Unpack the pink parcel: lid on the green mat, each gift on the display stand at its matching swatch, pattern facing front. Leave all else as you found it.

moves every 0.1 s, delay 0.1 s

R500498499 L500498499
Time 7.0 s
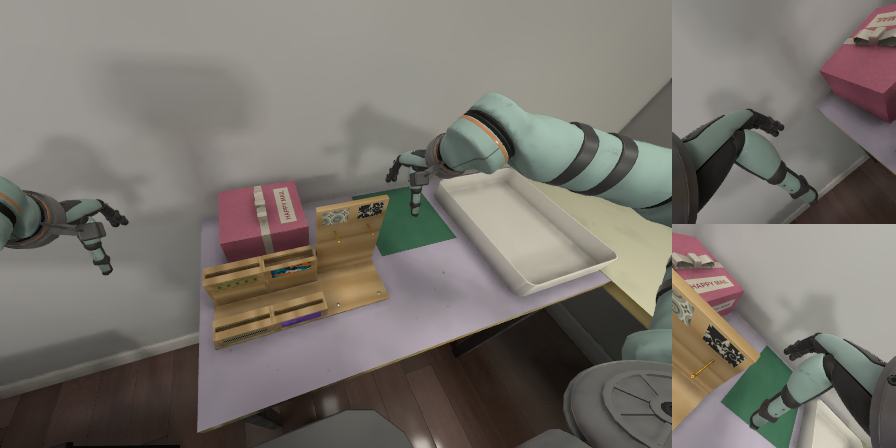C549 R537581339500600500469500595081t513490603i518589604m503590605e615544292 L414589309500600500531500405081t513510603i518411604m503411605e374562232

R500495498e499494500 L500494499e500491500
R501486498501500500500e500482497 L500486498501500500500e499475497
R501478498e499474496 L501478497e500465495
R500476497e498474497 L501476497e502465496
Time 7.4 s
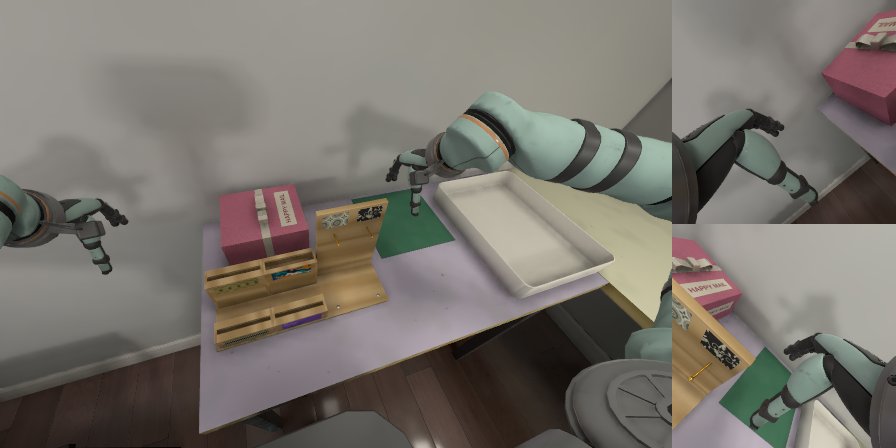C549 R537580341500600501469499595081t513490603i518589604m503590605e614543292 L414588310500600500531500405081t513510603i518411604m503411605e373559232

R500479498e498477498 L500479499e504470497
R500487500e497481499 L500487500e504477498
R500496501499500500500e498490501 L500496501499500500500e503487500
R500500501e498498502 Le501497501
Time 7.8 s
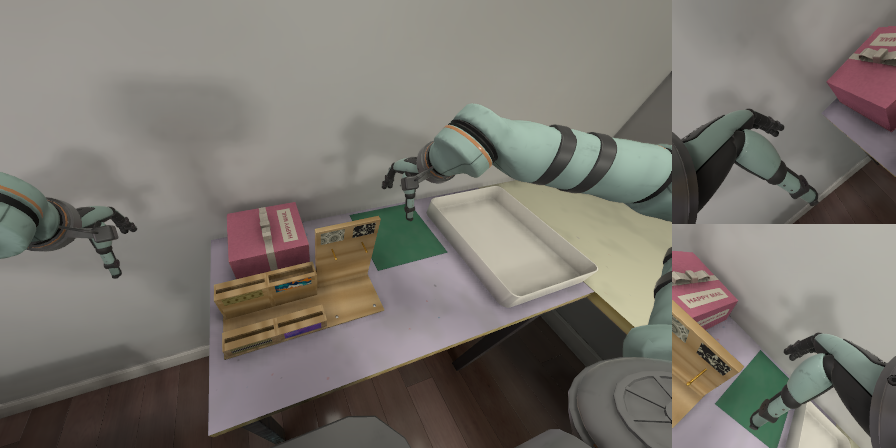C546 R534583346500600501469499595081t513490603i518589604m503590605e612543297 L412591316500600500531500405081t513510603i518411604m503411605e372556235

hold
hold
hold
B500500501
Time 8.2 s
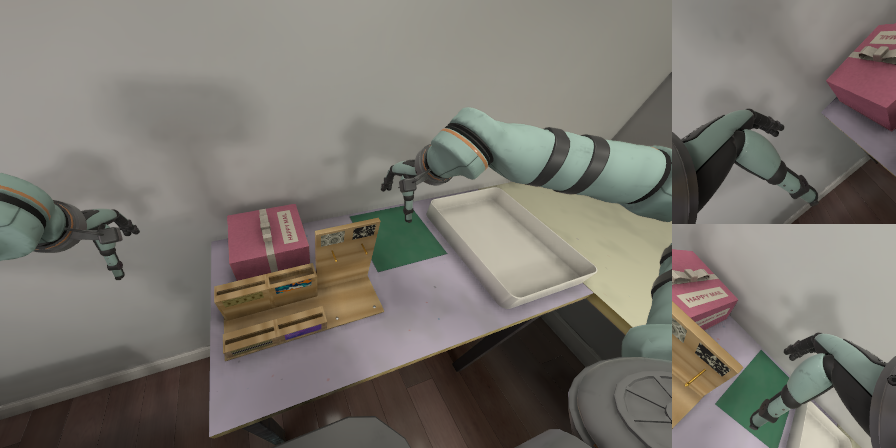C546 R534584346500600500469500595081t513490603i518589604m503590605e612542296 L412592316500600500531500405081t513510603i518411604m503411605e372555235

L500498498 B498502508
B494506521
B489510535
B485513548
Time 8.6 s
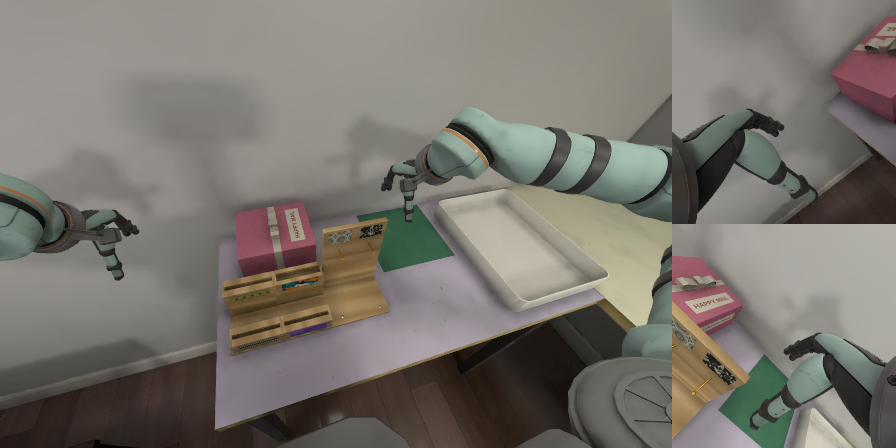C546 R534585346500600500469500595081t513490603i518589604m503590605e612542294 L412592315500600499531499405081t513510603i518411604m503411605e372555236

B481516559
B479518566
B478519570
B478519571
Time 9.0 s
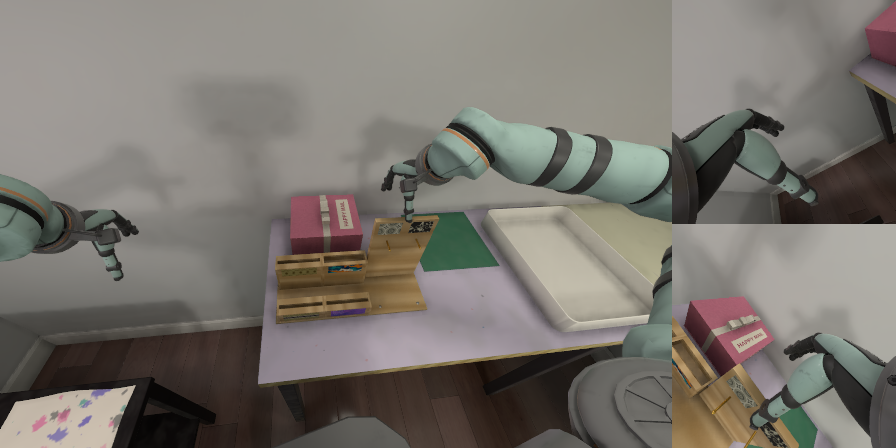C546 R535584346500600500469500595081t513490603i518589604m503590605e615542295 L412592315500600500531500405081t513510603i518411604m503411605e374555240

B478518569
B480516562
B483514553
B488511541
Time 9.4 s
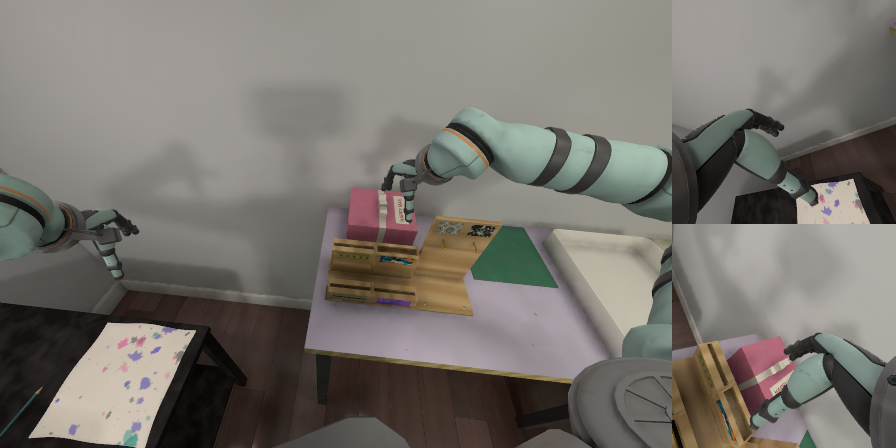C546 R535584346500600500469500595081t513490603i518589604m503590605e615542296 L412592316500600500531500405081t513510603i518411604m503411605e374555239

R502500501 B492508528
B496504513
hold
hold
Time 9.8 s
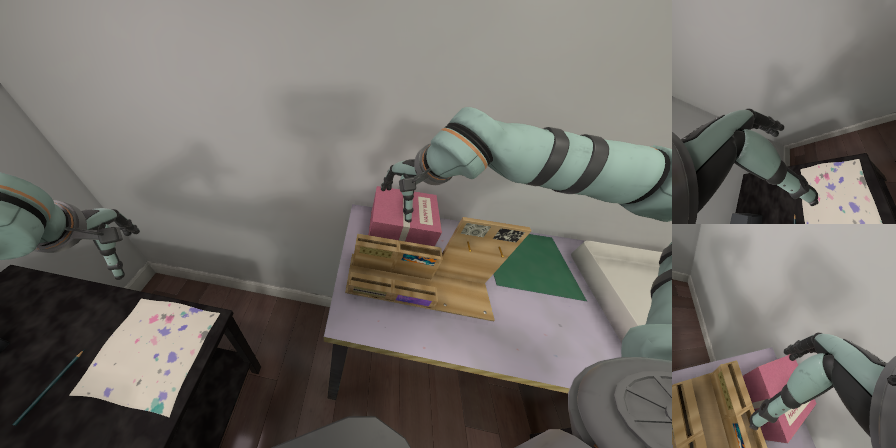C546 R535584347500600500469500595081t513490603i518589604m503590605e612542297 L412592316500600500531500405081t513510603i518411604m503411605e373555236

hold
hold
hold
hold
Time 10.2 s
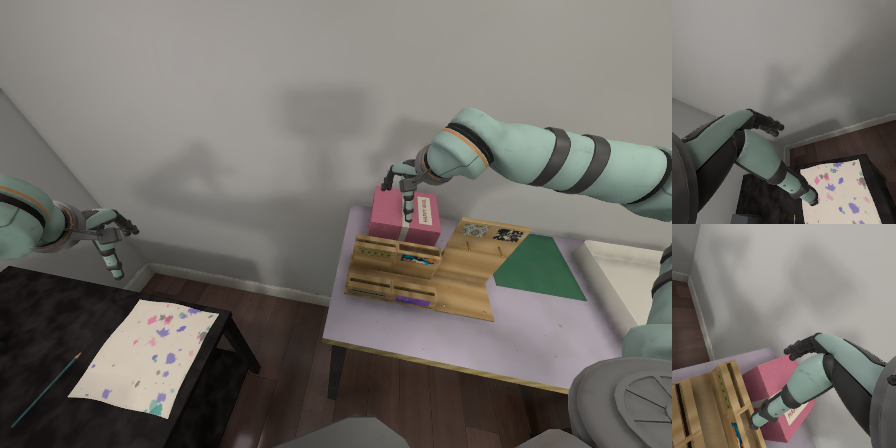C546 R534584346500600500469500595081t513490603i518589604m503590605e611542296 L412592316500600500531500405081t513510603i518411604m503411605e372555235

hold
hold
hold
R504502505500505500500t500501501i500499501m500498500
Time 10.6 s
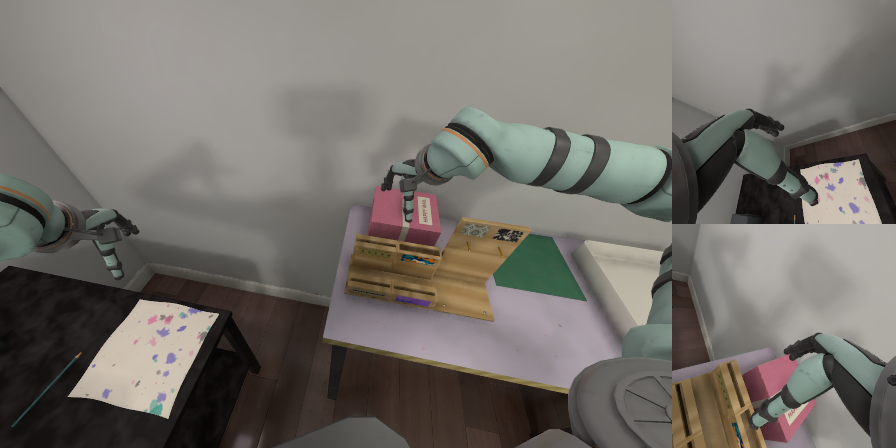C546 R534584346500600500469500595081t513490603i518589604m503590605e612542296 L412592316500600500531500405081t513510603i518411604m503411605e372555235

R507506512500511500500t500507501i500493501m500493500
R510509518500515500500t500511501i500488501m500488500
R512510521500518500500t500514501i500489500m500488500
R512510521501519500500t500513500i500494499m500488500
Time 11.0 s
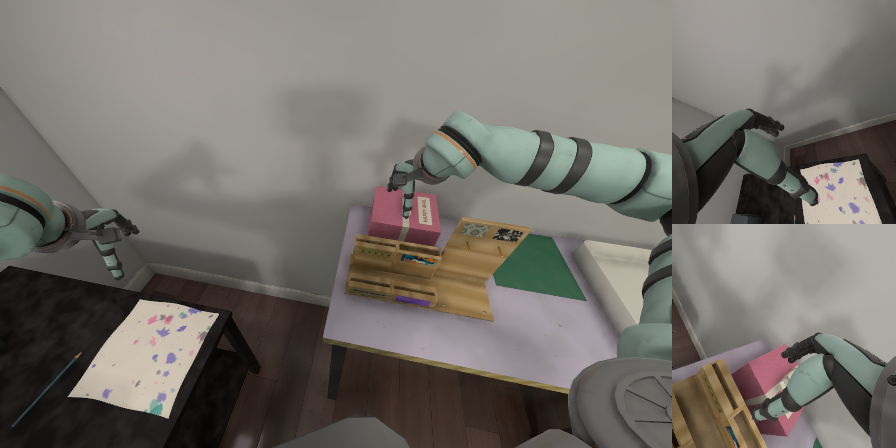C546 R538588353500600499486501599070t513498604i518579607m503581605e610544298 L412592316500600500531500405081t513510603i518411604m503411605e372555235

R512510520501519500500t500512500i500493499m500488500
R511509518501519499500t500512500i500490500m500488500
R510508516501519499500t500506500i500489500m500495500
R508507514500519500500t500504500i500496500m500495500
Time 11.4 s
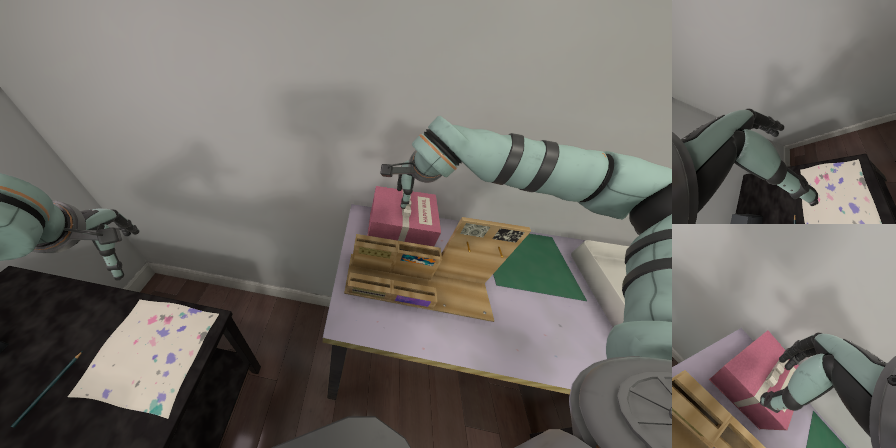C546 R543593362500600500515500599043t513512605i518569606m503567605e606547302 L412592316500600500531500405081t513510603i518411604m503411605e372555235

R507506513500518500500t500499500i500499500m500499500
R506505511501518500500t500507499i500495499m500496499e486500511
R506505509501519499500t500501500i500497500m500498500e485493511
R505504507500519499500t500506499i500495499m500497499e484490511
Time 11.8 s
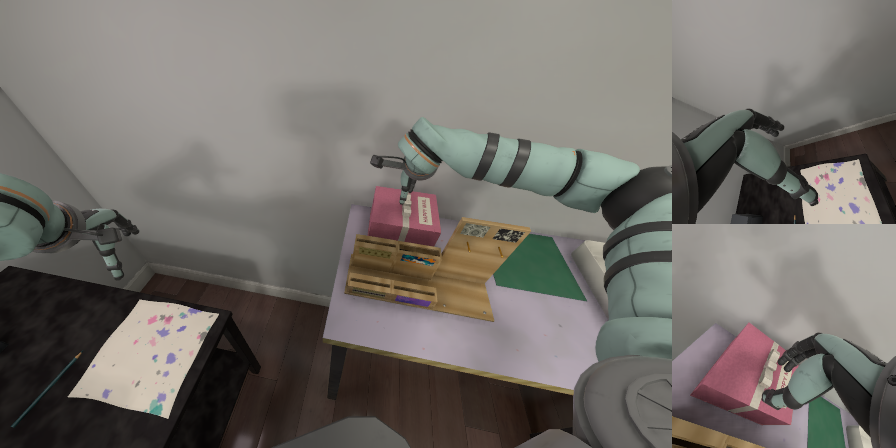C546 R546596368500600500542500591036t513515604i518564605m503564605e601548306 L412592316500600500531500405081t513510603i518411604m503411605e372555235

R504503506500518500500t500499500i500501500m500500501e483490511
R504503506500518500500i500501500e483488510
R504503506501519500500m500501500e482489510
R504502505501519500500e481491510
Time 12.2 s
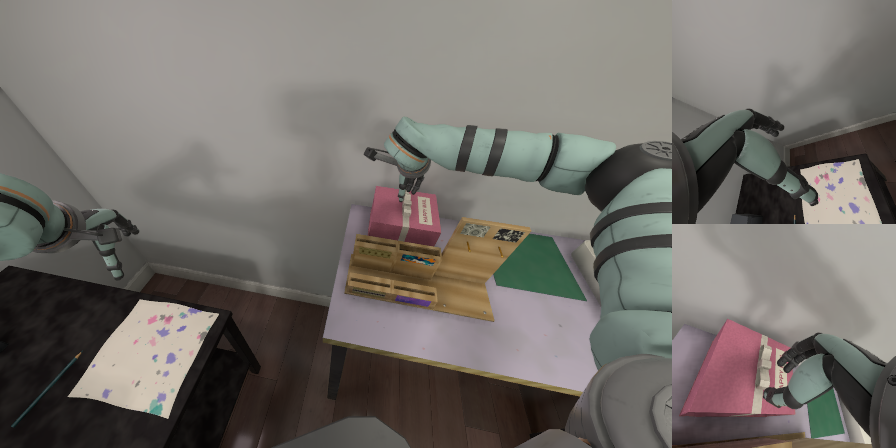C546 R548598371500600500566500575034t513516604i518563605m503563606e595543311 L412592316500600500531500405081t513510603i518411604m503411605e372555235

R504502504500518500500e481490509
R503502503500518500500e480491509
R503502504500519500500e479494509
R504502504500519500500e479497509
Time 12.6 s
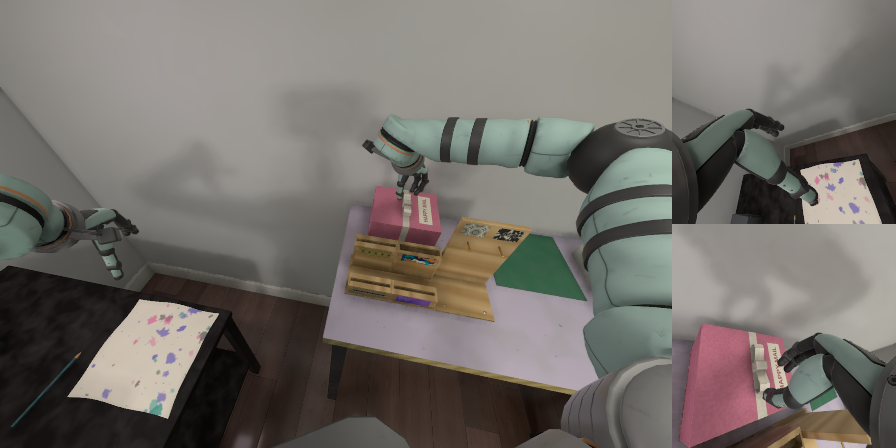C546 R549600373500600500585500553035t513516604i518563605m504564605e587538314 L412591316500600500531500405081t513510603i518411604m503411605e372555235

R503502504500518500500e480499508
R503503504500518500500e481504508
R504503504500519500500
R505504504500519499500
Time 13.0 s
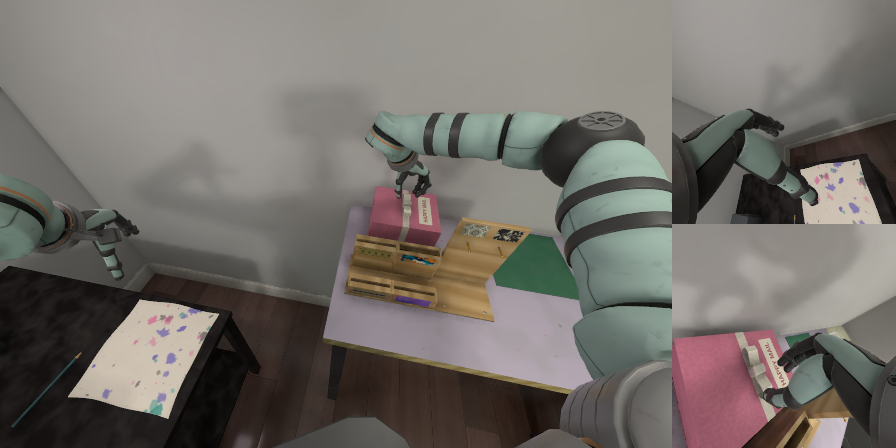C546 R551602376500600500596501527035t513516604i518563605m504564605e580538317 L412592316500600500531500405081t513510603i518411604m503411605e372555235

R505504505501518499500
R504505506501518500500
R505505506500518500500
R505504506500516500500
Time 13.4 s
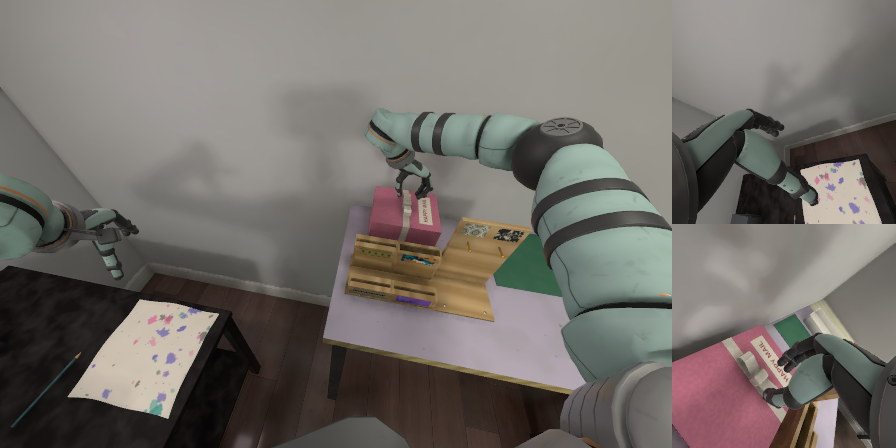C546 R553605379500600500600500498035t513516604i518563605m504564605e572541320 L412592316500600500531500405081t513510603i518411604m503411605e372555235

R504504505500513500500
R503502502501507500500
R501500499501502500500
hold
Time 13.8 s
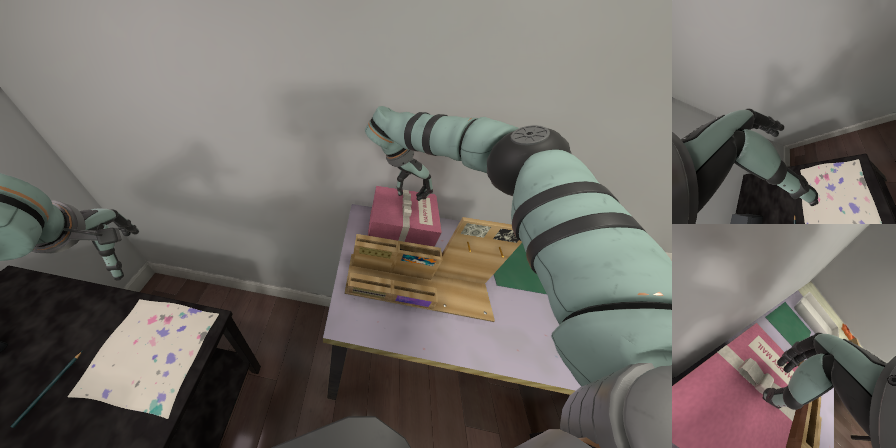C546 R554606381500600500598500482035t513516604i518563605m504564605e566544321 L412592315500600500531500405081t513510603i518411604m503411605e373555235

hold
R501498499
hold
hold
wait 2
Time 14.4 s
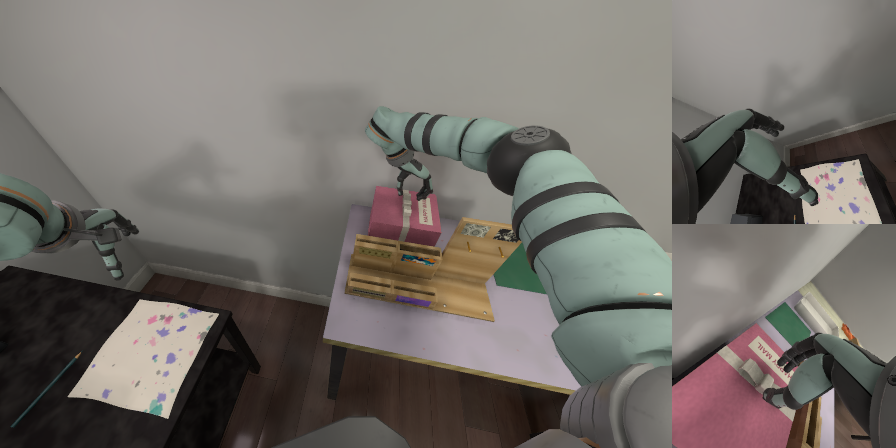C546 R554606381500600500598500482035t513516604i518563605m504564605e566544321 L412592315500600500531500405081t513510603i518411604m503411605e372555235

hold
R501497498
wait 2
R500498498
hold
R501499498
R501503499
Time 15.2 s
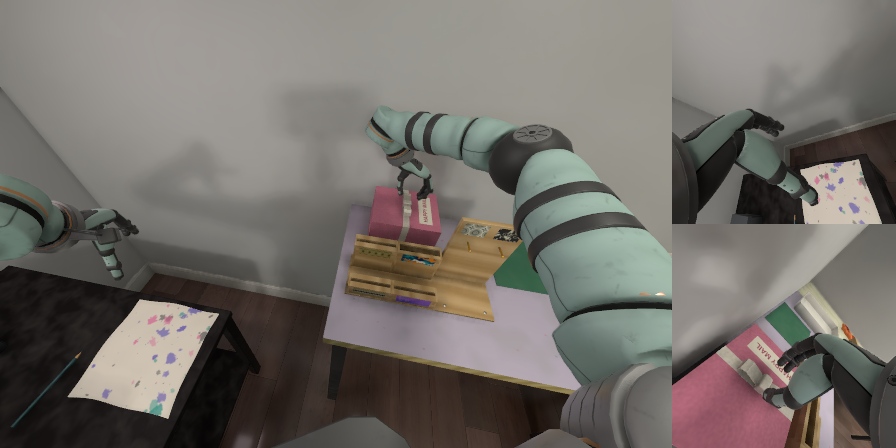C546 R554606380500600500598500482035t513516604i518563605m504564605e567544321 L412592315500600500531500405081t513510603i518411604m503411605e372555235

R500508500499501500500
R500512500
R500514499
R500513498
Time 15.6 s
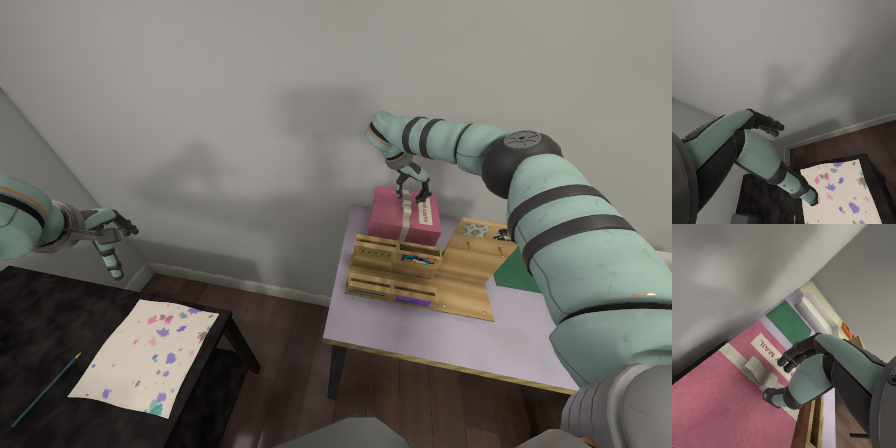C546 R554610381500600499598500481035t513516604i518563605m504564605e565547321 L412592316500600500531500405081t513510603i518411604m503411605e372555235

R501510498
R501505499
hold
hold
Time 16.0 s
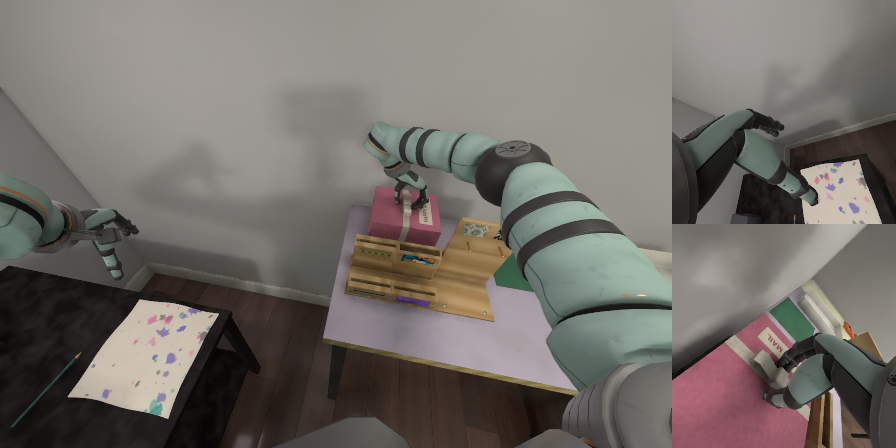C546 R554615381500600499598500481035t513516604i518563605m504564605e564550322 L412592315500600500531500405081t513510603i518411604m503411605e372555235

Rt500502500i500498500m500498500
Rt500505500i500495500m500496500
hold
Rt500504500i500495500m500496500
Rt500503500i500495500m500496500
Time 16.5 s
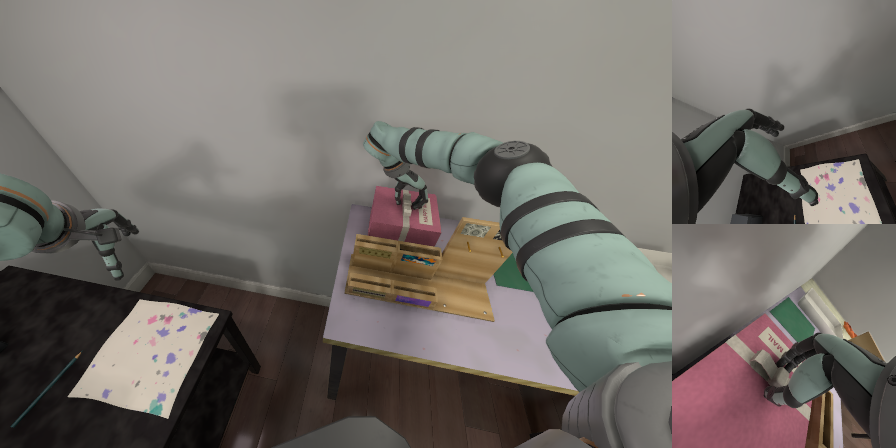C546 R554615381500600499598500481028t513519604i518560605m504560605e564550322 L412592315500600500531500405081t513510603i518411604m503411605e372555235

Rt500503500m500496500
Rt500503500i500495500m500496500
Rt500504500i500501500m500496500
Rt500499500m500496500
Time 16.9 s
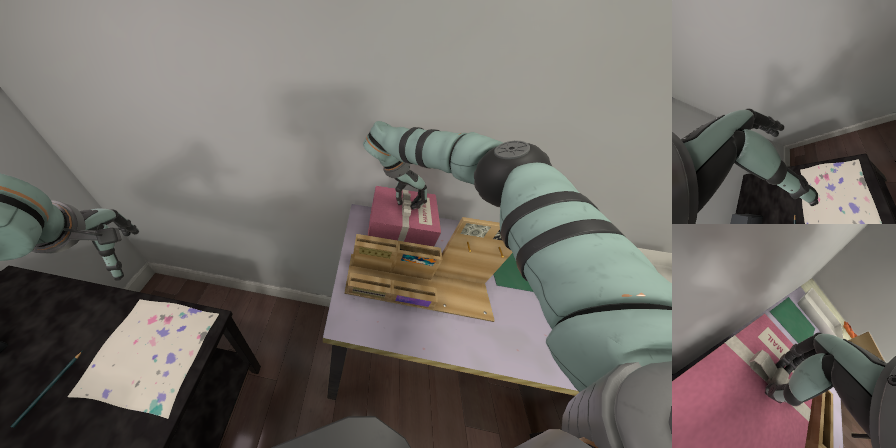C546 R554615381500600499598500481021t513522604i518555606m504556605e564550322 L412592315500600500531500405081t513510603i518411604m503411605e372555235

R500499498t500502499i500497499m500501500
Rt500507498i500493498m500499499
Rt501513497i500490498m500497499
R501497499t501514497m500496499
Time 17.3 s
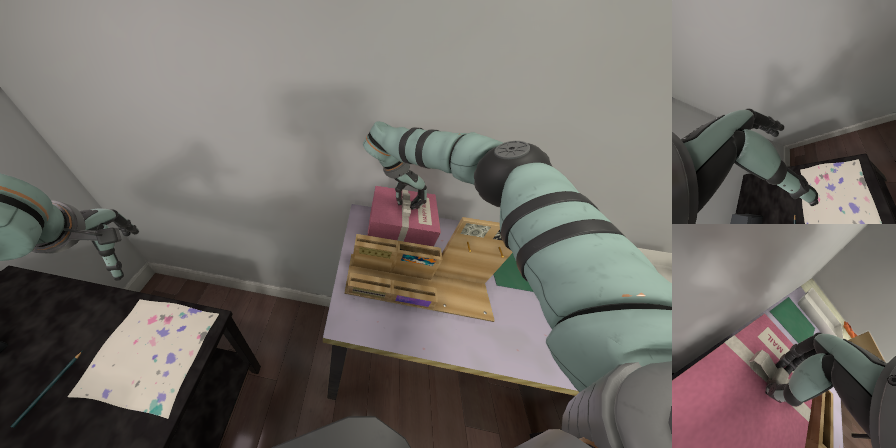C546 R554615381500600499598500481020t513523604i518554605m504555605e564550322 L412592315500600500531500405081t513510603i518411604m503411605e372555235

R501490499t501513497m500496499
R500481498i499491497
R500471498i499490497m500495498
R501463498
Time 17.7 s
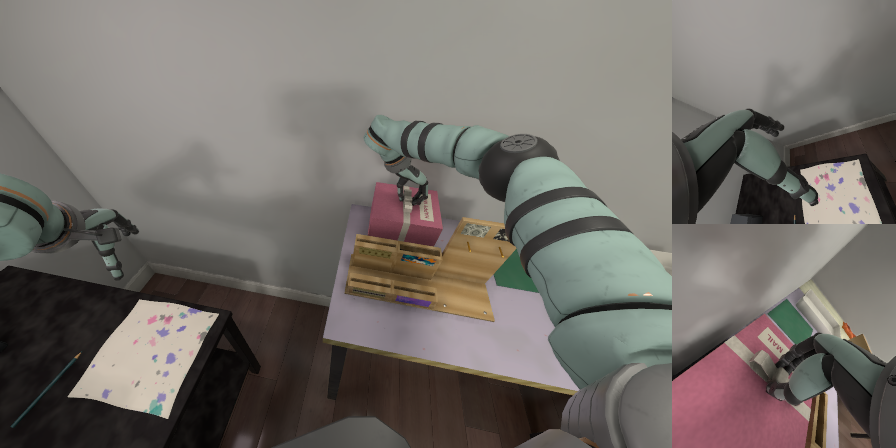C546 R554610381500600499598500481018t513524604i518554605m503555605e565547321 L412592315500600500531500405081t513510603i518411604m503411605e372555235

R500460498
R501461498
R502467498
R505473497
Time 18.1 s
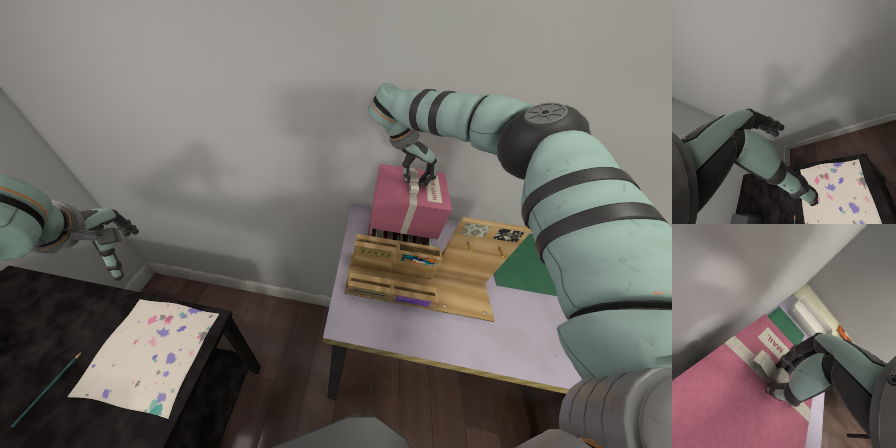C546 R554594381500600500598500482018t513523604i518554605m503555605e566537320 L412592315500600500531500405081t513510603i518411604m503411605e372555235

R516478494
R528481490
R541484486
R549487484
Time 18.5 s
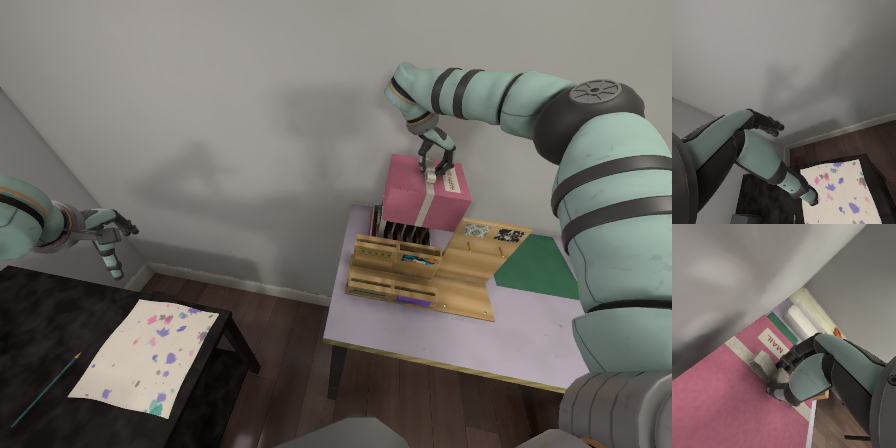C546 R563585378500600500598500482018t513523604i518554605m503555605e573530317 L412592315500600500531500405081t513510603i518411604m503411605e373555235

R553492485
R554497486
R553503486500500499500
R552508487
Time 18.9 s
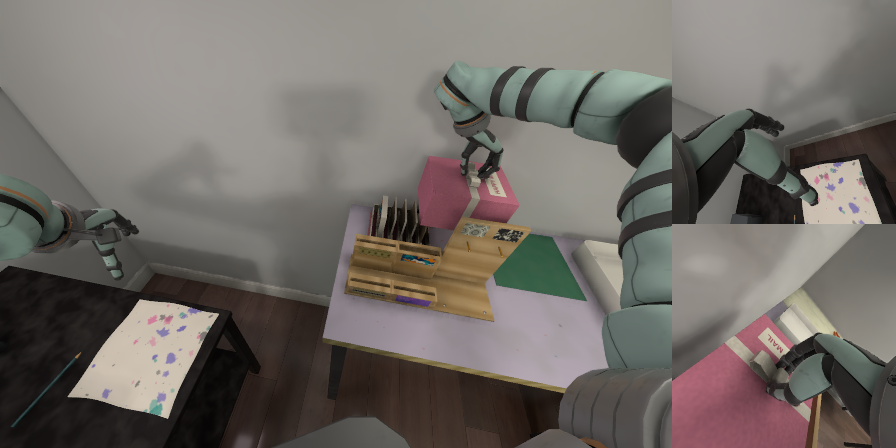C546 R586583372500600500598500482018t513523604i518554605m503555605e590526310 L412592316500600500531500405081t513510603i518411604m503411605e372555235

R552513488
R551516489
R550518489
R548520488
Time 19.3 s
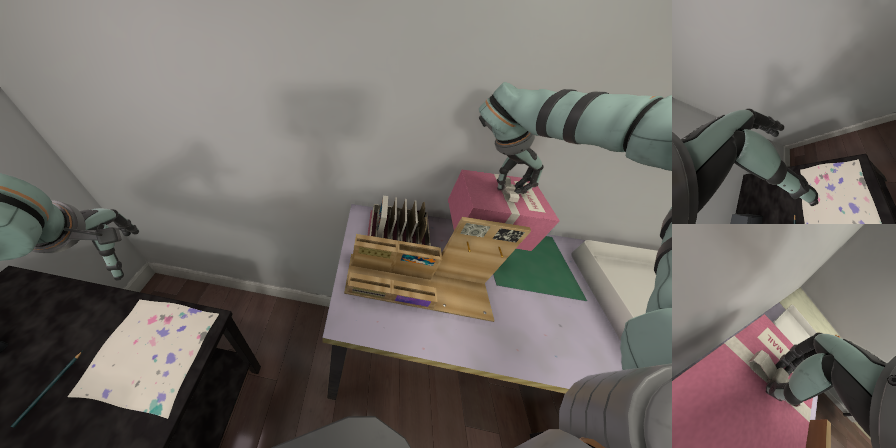C546 R609590367500600500598500482018t513523604i518554605m503555605e603529302 L412592316500600500531500405081t513510603i518411604m503411605e372555235

R547522488501500500500
R547524488
R545525487
R542525487
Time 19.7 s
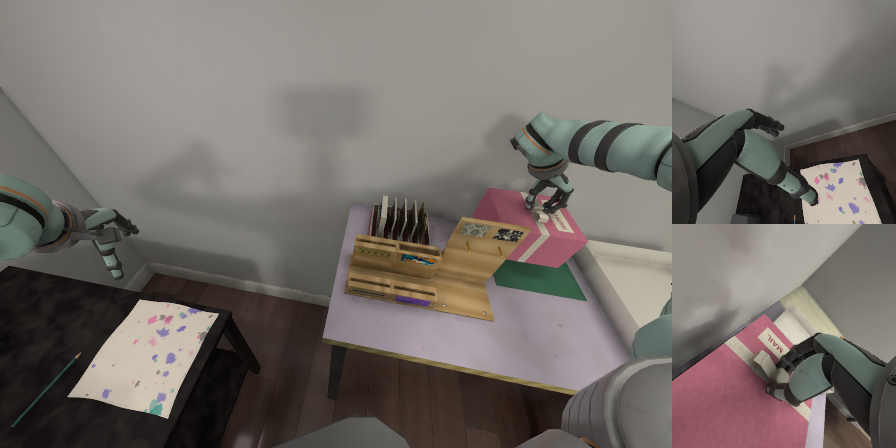C546 R630601363500600500598500482018t513523604i518554605m503555605e610534296 L412592316500600500531500405081t513510603i518411604m503411605e372555235

R532524489
R520522492
R509517496
R502512498
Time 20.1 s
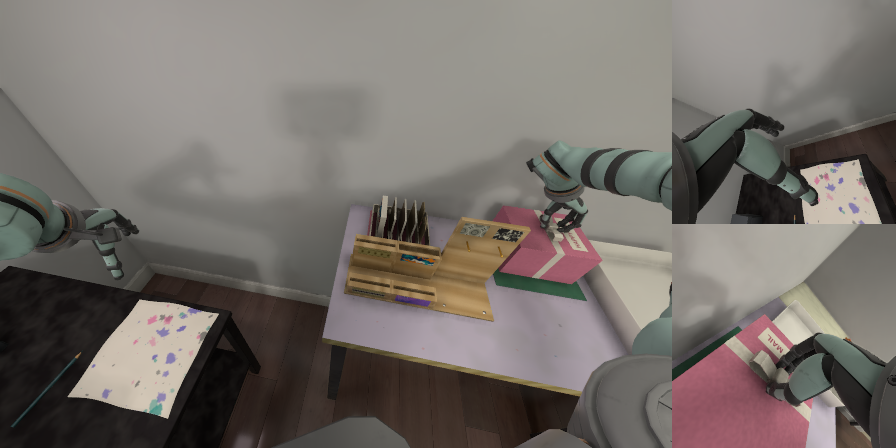C546 R643612359500600500598500482018t513523604i518554605m503555605e613538294 L412591316500600500531500405081t513510603i518411604m503411605e372555235

R499506498
hold
hold
R499499499
